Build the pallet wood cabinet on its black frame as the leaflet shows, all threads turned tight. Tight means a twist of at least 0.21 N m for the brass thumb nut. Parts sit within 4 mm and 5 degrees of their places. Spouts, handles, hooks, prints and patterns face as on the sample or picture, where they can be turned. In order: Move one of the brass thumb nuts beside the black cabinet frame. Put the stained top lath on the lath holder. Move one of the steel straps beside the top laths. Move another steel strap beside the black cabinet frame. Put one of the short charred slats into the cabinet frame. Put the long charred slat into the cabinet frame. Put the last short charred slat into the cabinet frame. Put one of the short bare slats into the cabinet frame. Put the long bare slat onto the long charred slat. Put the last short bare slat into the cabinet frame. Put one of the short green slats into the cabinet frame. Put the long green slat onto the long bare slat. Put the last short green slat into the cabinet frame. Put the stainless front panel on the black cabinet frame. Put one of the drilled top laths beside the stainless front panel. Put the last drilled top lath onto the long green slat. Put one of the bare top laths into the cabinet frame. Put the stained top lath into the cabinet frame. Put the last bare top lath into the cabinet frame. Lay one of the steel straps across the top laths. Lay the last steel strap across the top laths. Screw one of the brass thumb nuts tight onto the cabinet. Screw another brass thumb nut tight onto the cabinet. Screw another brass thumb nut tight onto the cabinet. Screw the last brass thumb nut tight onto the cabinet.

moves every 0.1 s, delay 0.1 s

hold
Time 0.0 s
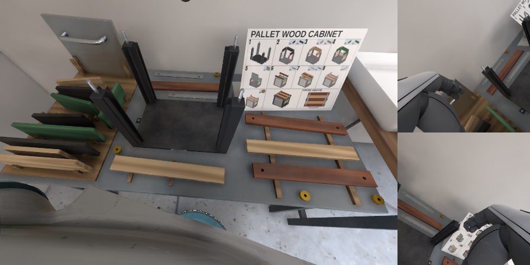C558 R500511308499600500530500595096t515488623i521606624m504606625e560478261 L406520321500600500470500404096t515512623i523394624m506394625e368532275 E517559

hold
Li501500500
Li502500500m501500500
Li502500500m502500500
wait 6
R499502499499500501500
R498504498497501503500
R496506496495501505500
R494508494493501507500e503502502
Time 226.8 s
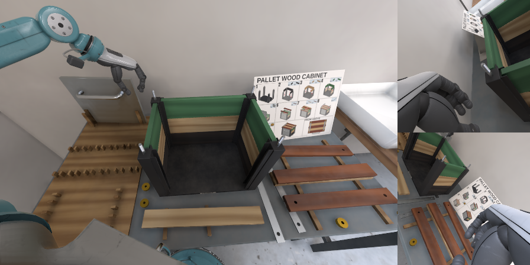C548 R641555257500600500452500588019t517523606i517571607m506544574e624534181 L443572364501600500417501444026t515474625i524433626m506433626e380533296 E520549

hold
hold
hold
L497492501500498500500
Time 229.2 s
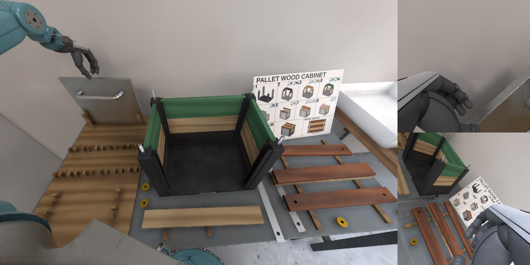C548 R641555257500600500452500588019t517523606i517571607m506544574e623534181 L392572394500600499495500400026t515474625i524433626m506433626e383532299 E520549

L500500500500500500500
hold
hold
L501505498
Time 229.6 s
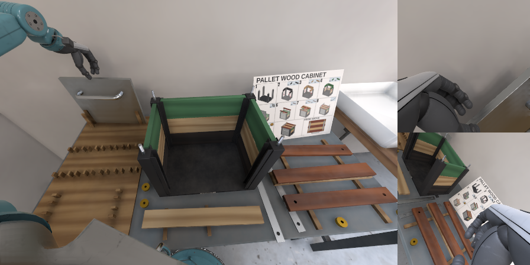C548 R641555257500600500452500588019t517523606i517571607m506544574e623534181 L392572394500600500496500400026t515474625i524433626m506433626e382532299 E520549

L502509497
L501512498
L500512499
L500511500
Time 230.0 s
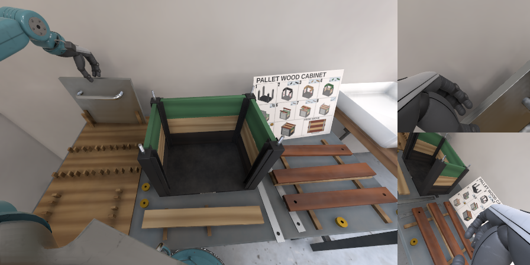C548 R641555257500600500452500588019t517523606i517571607m506544574e623534181 L393575393500600500496500400026t515474625i524433626m506433626e382533298 E520549

L500508500
hold
L500501500
hold
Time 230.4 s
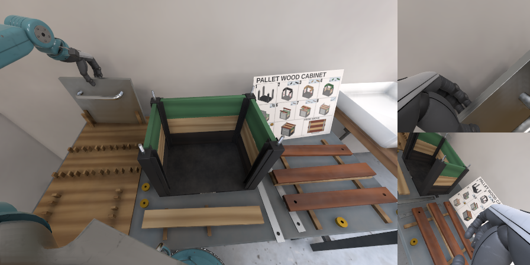C548 R641555257500600500452500588019t517523606i517571607m506544574e623534181 L393579393500600500496500400026t515474625i524433626m506433626e381534298 E520549

hold
Lt500493500i500507500m500505500
hold
Lt500493500i500508500m500506500
Lt500494499i499508499m500506499
Lt500495499i499503499m500506499
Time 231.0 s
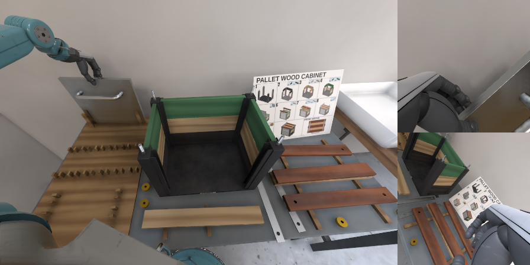C548 R641555257500600500452500588019t517523606i517571607m506544574e623534181 L393579393500600500496500400014t515468625i524439626m506438626e381534298 E520549

Lt500499500m500503500
Lt501489497i499507498m500503499
Lt502480493i498512496m500507496
Lt503473488i497515494m499511493
Lm499511494
Li497515494
hold
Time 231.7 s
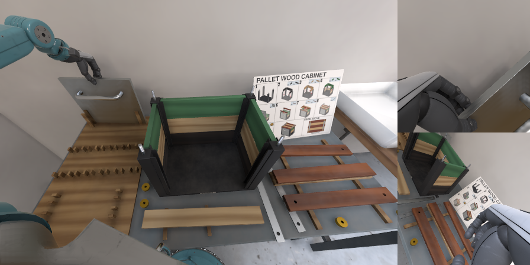C548 R641555257500600500452500588019t517523606i517571607m506544574e623534181 L393579393500600500496500400008t515465624i524442626m506442625e381534298 E520549

hold
Lt504474490i498513496
hold
hold
Li497513495
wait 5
L500493500
L500484500
L501468500
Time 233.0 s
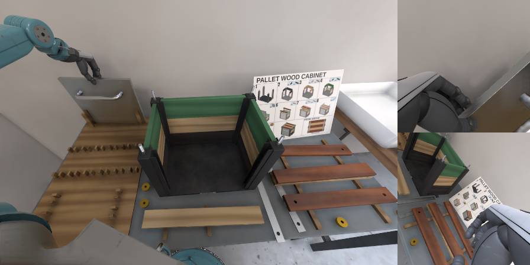C548 R641555257500600500452500588019t517523606i517571607m506544574e624534181 L393578393500600500496500400008t516465624i524442626m506442625e381534298 E520549

L501455500
L501447500
L501450499500500501500
L504460498e508484505
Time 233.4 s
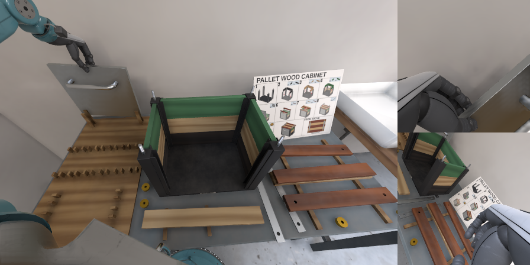C548 R641555257500600500452500588019t517523606i517571607m506544574e624534181 L393563393500600500496500400008t516465625i524442626m506442625e383530299 E520549

L508469496e505486502
L518469491
L528466487
L534463484
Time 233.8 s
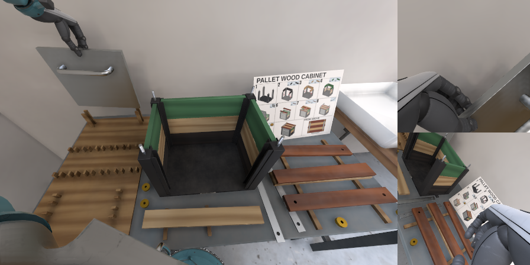C548 R641555257500600500452500588019t517523606i517571607m506544574e624534181 L397549391500600500495500400008t516465625i524442626m506442625e385525300 E520549

L537461482
L538462481
L538462482e510482502
L538463482e512480503
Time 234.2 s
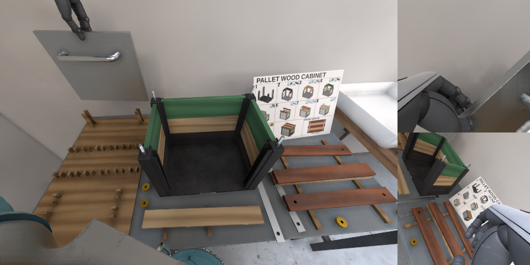C548 R641556257500600500452500588019t517523606i517571607m506544574e624534181 L412534384499600500495500400008t516465625i524442626m506442625e387520301 E520549

L539462481e514479503
L539463481e517478505
L538464480e518478504
L539464480e520478504
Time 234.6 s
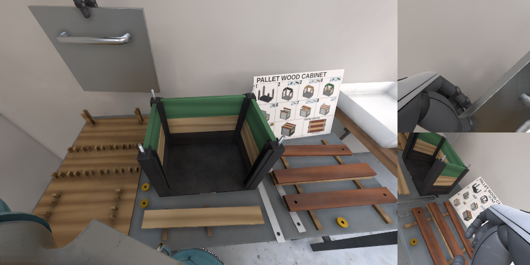C548 R641555257500600500452500588019t517523606i517571607m506544574e624534181 L428518376499600500496500400008t516465625i524442626m506442625e393511302 E520549

L540465479e522477503
L540467478e522477501
L540471476499501499500e522478500
L541475472499502499500e521480499
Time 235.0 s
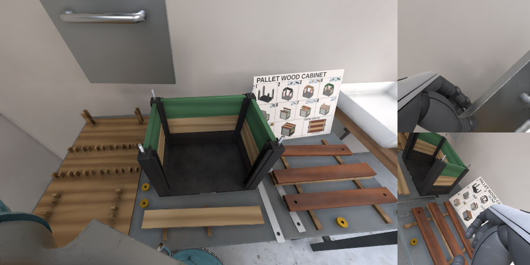C548 R641555257500600500452500588019t517523606i517571607m506544574e623534181 L445505367499600500495500400008t516465625i524442626m506442625e402501304 E520549

L541481469500502500500e518483498
L542485467500503500500e517484497
L541490466500503500500e516486497
L540494464e516487497
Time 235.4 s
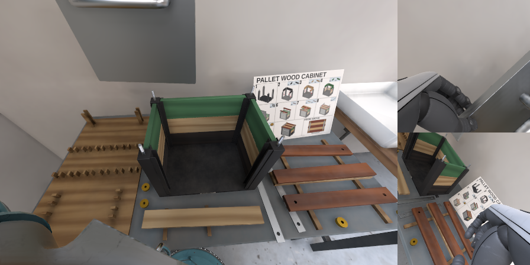C548 R641555257500600500452500588019t517523606i517571607m506544574e623534181 L462497354500600500492500400008t516465625i524442626m506442625e409494303 E520549

L539497462e517487496
L537499460499499500500e518486495
L536501459499497500500e520486495
L535502459499496500500e522485494
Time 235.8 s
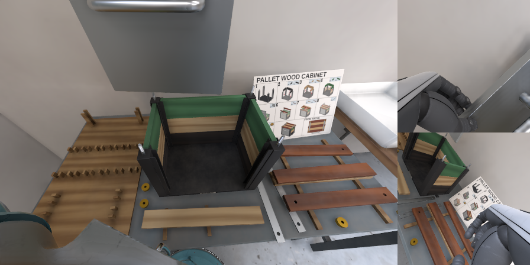C548 R641555257500600500452500588019t517523606i517571607m506544574e623534181 L479497337500600500491500400008t516465625i524442626m506442625e417488301 E520549

L534504458499495500500e524485492
L534505458500495499500e526484490
L533506458500495500500e528485489
L531506460499495500500e530486488
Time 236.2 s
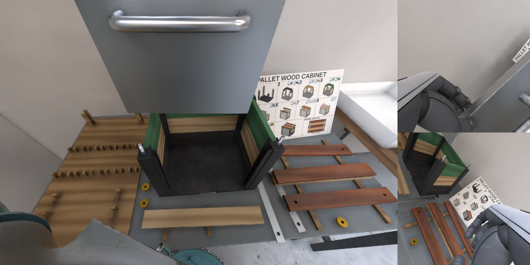C548 R641555257500600500452500588019t517523606i517571607m506544574e623534181 L494499319500600500498500400008t516465625i524442626m506442625e427481298 E520549

L529507464499495500500e528488488
L521508474500496500500e521492491
L513508484e512496495
L505506493499499499500
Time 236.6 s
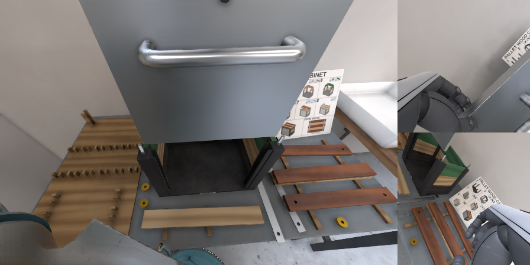C548 R641555257500600500452500588019t517523606i517571607m506544574e623534181 L505504304499600500505500400008t516465625i524442626m506442625e438476293 E520549

L501504498
L500502500
L500502500
L499502500
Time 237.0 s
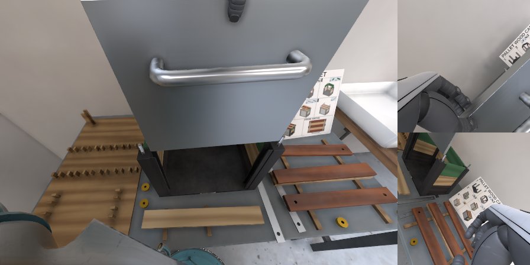C548 R641555257500600500452500588019t517523606i517571607m506544574e623534181 L507507302500600500506500400008t516465625i524442626m506442625e440476293 E520549

L499503500
L500502500
L500501500
hold
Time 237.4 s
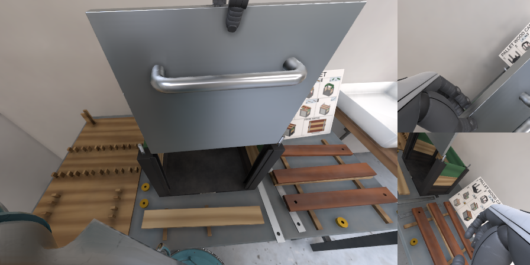C548 R641555257500600500452500588019t517523606i517571607m506544574e623534181 L507509302500600500506500400008t516465625i524442626m506442625e439477294 E520549

L500498499
hold
hold
hold
